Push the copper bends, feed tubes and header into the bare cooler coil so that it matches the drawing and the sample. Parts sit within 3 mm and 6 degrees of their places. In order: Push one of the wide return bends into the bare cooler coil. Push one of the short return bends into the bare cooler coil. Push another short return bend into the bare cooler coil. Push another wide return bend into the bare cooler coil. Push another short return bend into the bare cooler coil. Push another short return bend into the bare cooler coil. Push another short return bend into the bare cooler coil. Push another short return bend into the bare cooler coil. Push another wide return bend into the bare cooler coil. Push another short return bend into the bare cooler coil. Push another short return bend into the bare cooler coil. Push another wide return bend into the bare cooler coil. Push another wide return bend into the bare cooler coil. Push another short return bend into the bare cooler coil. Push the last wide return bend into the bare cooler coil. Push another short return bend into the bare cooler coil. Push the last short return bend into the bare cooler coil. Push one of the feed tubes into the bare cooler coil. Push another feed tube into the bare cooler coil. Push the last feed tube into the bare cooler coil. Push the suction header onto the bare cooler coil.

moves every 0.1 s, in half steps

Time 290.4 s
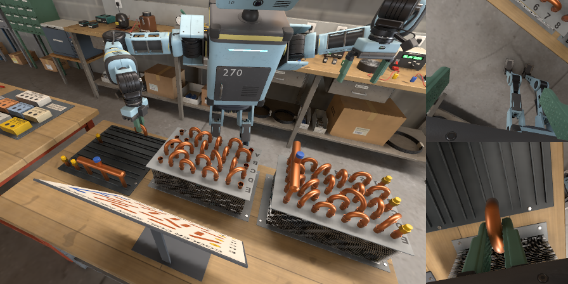C543 R426637416500600500534500594014e392573484 L623570409500600500400500497110e670544462

R596456476e515512431
R598462477
R600466477
R602476477
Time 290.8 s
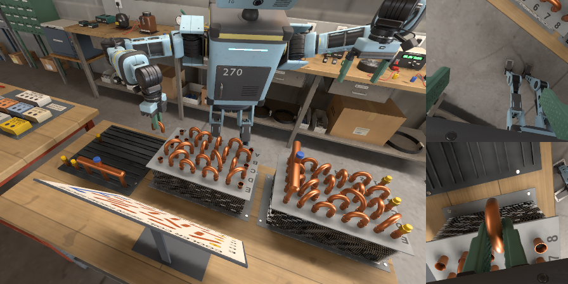C543 R447629411500600500534500594014e396576468 L623570409500600501400500497110e670543462

R600480477
R592494478
R577508481e538510434
R547520489
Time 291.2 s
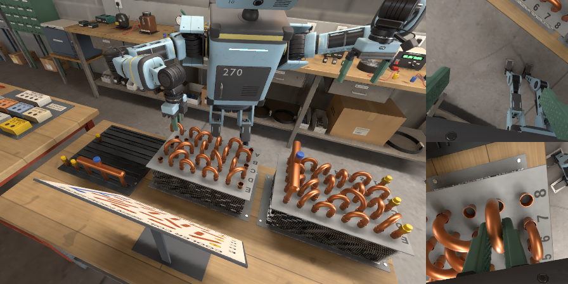C543 R467627406500600500534500594014e405579451 L623570409500600500400500497110e670544462

R518526495
R504520500
R500508500
hold
